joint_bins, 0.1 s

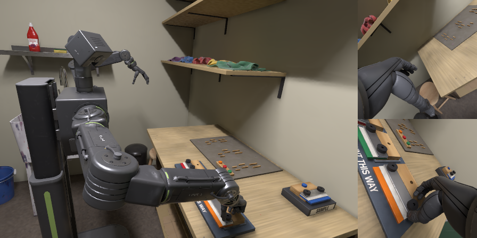R joints 99 88 -115 93 106 -39 -26, 477 -471 60, 0 1 -100, 93 37 0, 36, tips 12 15 104, 20 63 105, 5 63 105, -8 34 56, -17 33 50. L joints 38 119 -15 108 115 -70 10, 378 448 373, 0 0 -100, -100 0 0, 81, tips 13 10 103, 18 -89 104, 3 -90 105, -11 -90 102, -24 -88 86. Torso joints 664. Base. Camera 95 -868 559, 39 87 -31, 92 -39 6

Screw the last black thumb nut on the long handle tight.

128 128 128 128 128 128 128 113 128 128 128 128 128 128 128 128 128 128 128 128 128 128 128 128 128 128 128 128 128 128 255 128 128 128 128 128 128 128 128 128 128 128 128 128 128 128 128 128 128 128
